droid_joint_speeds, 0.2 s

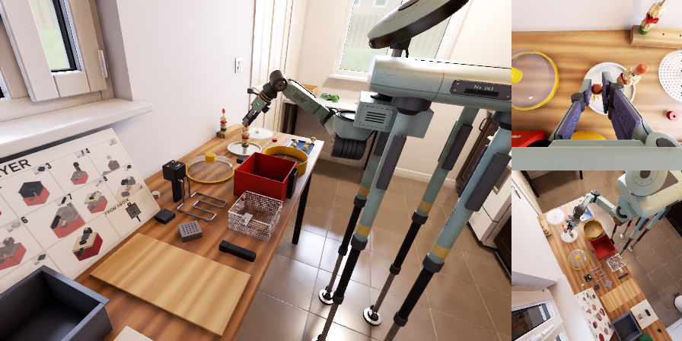R joints 80 84 -59 124 79 -94 -139, 696 -149 177, 56 -1 -83, -3 -100 -1, 17. Torso joints 618. Base. Camera 248 925 546, 29 -83 -48, -93 -37 7

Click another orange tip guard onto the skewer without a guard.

[0.01, -0.03, -0.03, 0.03, -0.03, 0.01, 0.00, 0.78, 0.000, 0.000, 0.000, 0.00]
